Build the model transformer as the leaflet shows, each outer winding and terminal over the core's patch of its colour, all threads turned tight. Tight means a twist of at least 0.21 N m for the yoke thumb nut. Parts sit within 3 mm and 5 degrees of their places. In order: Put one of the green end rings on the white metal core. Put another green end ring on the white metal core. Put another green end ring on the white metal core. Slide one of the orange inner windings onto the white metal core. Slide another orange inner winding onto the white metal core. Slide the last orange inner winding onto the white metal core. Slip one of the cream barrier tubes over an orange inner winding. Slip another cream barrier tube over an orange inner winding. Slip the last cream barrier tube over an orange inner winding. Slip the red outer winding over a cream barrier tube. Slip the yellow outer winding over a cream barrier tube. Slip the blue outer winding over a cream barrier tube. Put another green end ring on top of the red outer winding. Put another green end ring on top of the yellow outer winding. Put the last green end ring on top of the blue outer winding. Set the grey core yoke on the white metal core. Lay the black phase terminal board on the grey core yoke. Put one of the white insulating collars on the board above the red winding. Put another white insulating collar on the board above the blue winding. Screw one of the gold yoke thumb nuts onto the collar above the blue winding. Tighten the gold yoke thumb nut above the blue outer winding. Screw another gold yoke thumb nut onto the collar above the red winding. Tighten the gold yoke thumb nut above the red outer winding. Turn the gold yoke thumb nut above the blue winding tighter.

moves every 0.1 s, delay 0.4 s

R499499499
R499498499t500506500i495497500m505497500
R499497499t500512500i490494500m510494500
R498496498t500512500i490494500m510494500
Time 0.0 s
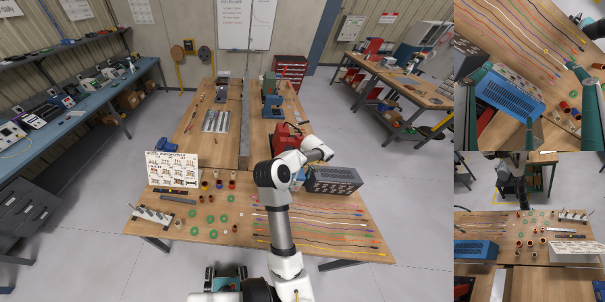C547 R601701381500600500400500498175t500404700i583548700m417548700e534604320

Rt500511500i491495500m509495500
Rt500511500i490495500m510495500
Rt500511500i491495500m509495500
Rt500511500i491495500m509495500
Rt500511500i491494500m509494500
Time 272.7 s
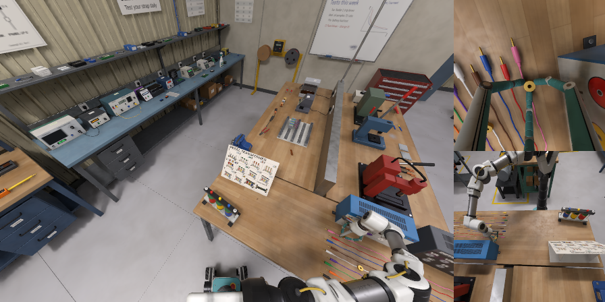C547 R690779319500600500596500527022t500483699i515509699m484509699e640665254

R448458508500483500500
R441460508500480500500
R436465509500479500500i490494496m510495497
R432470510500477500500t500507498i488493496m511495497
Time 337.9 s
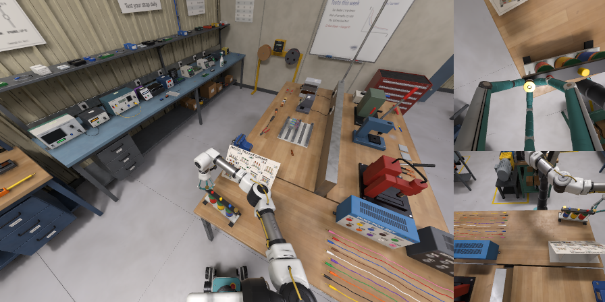C547 R464739386500600500502500400022t500482699i515509699m485509699e537672336

R499498499500578500500
R499498499500577500500t500506498i489496496m509491496
R499498499500573500500t500508498i487495496m510491496e495507499
R499498499500565500500t500506499i490496497m508493497
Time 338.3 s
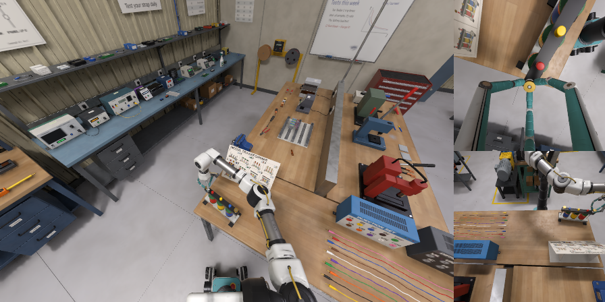C547 R464739386500600500427500431022t500482699i515509699m485509699e537674335

R499498499500546500500t500502499i497499499m503498499
R499499499500523500500t500499500i501501500m499500500
R499499499500493499500t500499500m498501500
R499499499500467499500t500498500i501502500m498501500
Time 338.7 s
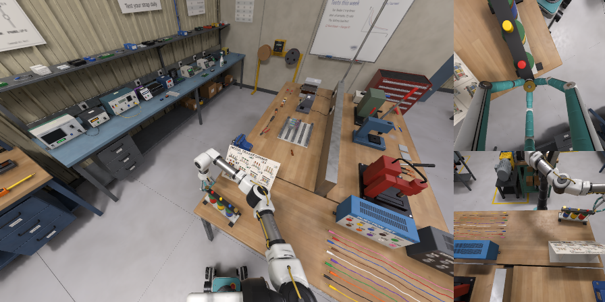C547 R463739386500600500400500506022t500482699i515509699m485509699e537675335

R499499499500446500500t500498500i501502500m498501500
R499500499500433500500t500498500i502501500m498501500
R500499499500427500500i502501500m497501500
R499499498500424500500t500498500
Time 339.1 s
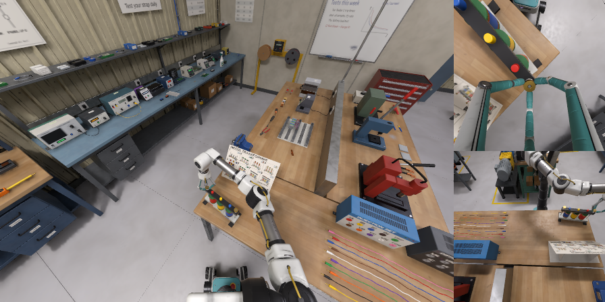C547 R463739386500600500402500522026t500480699i517510699m483510699e536676335

R499499498500423500500
R499499498500422500500
R499499499500422500500
R499499499500423500500i501500500
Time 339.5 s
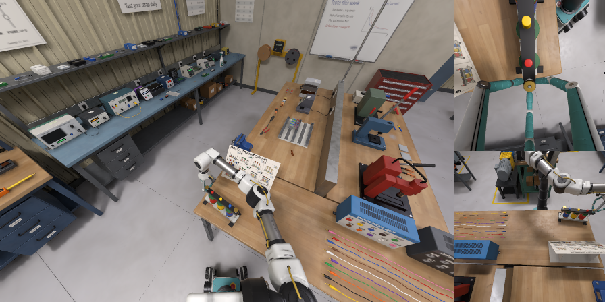C547 R463739386500600500409500459031t500478699i519511699m481511699e537675335

R499499499500423500500
R499499499501423500500
R499499498500422500500
R500499499500422500500
